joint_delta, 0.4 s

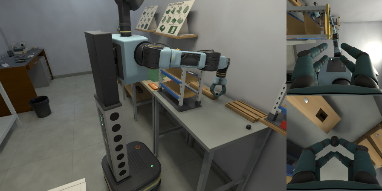R joints 83 31 -101 55 -88 79 -100, 585 -268 843, -6 -5 -100, 57 -82 1, 17, tips 19 -15 131, 19 18 131, -19 6 127, -19 -7 128. L joints -35 53 47 123 -28 77 -70, 330 255 1141, 16 -99 -1, -3 -2 100, 31, tips 19 23 131, 19 -23 131, -19 -23 131, -19 23 130. Torso joints 691. Base. Camera -319 -810 1350, 44 76 -47, 86 -51 -3

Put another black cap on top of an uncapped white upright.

R609518517631534604603485t500509496i500484494m500496498r500505498 L500500499500499500499499i500499500m500500500r500501500 T501 B500500500
